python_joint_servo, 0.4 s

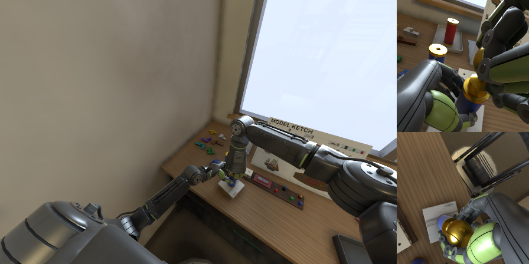R joints 86 -2 -94 64 94 -92 -134, 497 53 182, 44 14 -89, -83 -31 -46, 39, tips 15 20 124, 24 74 125, 6 73 125, -10 40 65, -21 40 59. L joints 6 18 -20 103 34 -42 48, 499 61 93, 17 -78 -61, -98 -20 -1, 33, tips 16 -21 124, 22 -70 126, 4 -68 125, -12 -63 122, -27 -66 109. Torso joints 460. Base. Head 27 39. Camera 99 40 680, 69 35 -64, 45 -89 0
right.servo_j([1.498, -0.036, -1.647, 1.116, 1.642, -1.597, -2.336])
right.gripper.move(0.039)
right.move_thumb(0.015, 0.020, 0.124)
right.move_index(0.024, 0.074, 0.125)
right.move_middle(0.006, 0.073, 0.125)
right.move_ring(-0.010, 0.040, 0.065)
right.move_little(-0.021, 0.040, 0.059)
left.servo_j([0.109, 0.308, -0.352, 1.790, 0.600, -0.728, 0.832])
left.gripper.move(0.033)
left.move_thumb(0.016, -0.021, 0.124)
left.move_index(0.022, -0.070, 0.126)
left.move_middle(0.004, -0.068, 0.125)
left.move_ring(-0.012, -0.063, 0.122)
left.move_little(-0.027, -0.066, 0.109)
torso.move(0.460)
base.move(0.000, 0.000, 0.000)
head.move(0.471, 0.687)

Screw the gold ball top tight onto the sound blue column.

right.servo_j([1.483, -0.054, -1.613, 1.042, 1.665, -1.493, -1.495])
right.gripper.move(0.021)
right.move_thumb(0.017, 0.035, 0.121)
right.move_index(0.023, 0.066, 0.124)
right.move_middle(0.006, 0.064, 0.123)
right.move_ring(-0.010, 0.040, 0.061)
right.move_little(-0.020, 0.041, 0.055)
left.servo_j([0.107, 0.307, -0.353, 1.789, 0.597, -0.732, 0.832])
left.gripper.move(0.018)
left.move_thumb(0.015, -0.042, 0.119)
left.move_index(0.020, -0.055, 0.122)
left.move_middle(0.005, -0.063, 0.123)
torso.move(0.458)
head.move(0.468, 0.687)
